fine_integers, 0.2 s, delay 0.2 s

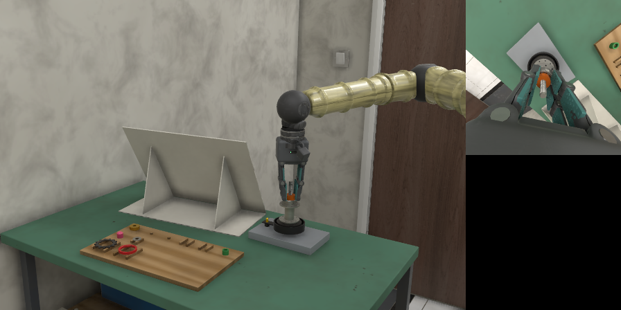R 504 -493 141, 0 0 -100, 100 6 0, 23. Base. Camera 603 861 614, 4 -96 -27, -100 -4 0
50432,-49261,14093,21515,22825,6,2297,0,0,0

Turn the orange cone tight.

50462,-49168,14029,24569,19539,114,1662,-5,1,-5
